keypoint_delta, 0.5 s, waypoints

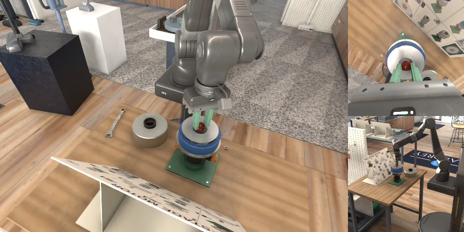R 94 411 402, -1 100 0, -94 0 -35, 24. Base. Camera 614, 3 69 72, 100 -4 0

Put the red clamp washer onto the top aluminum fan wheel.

R500508500514501505486501495 B500500500
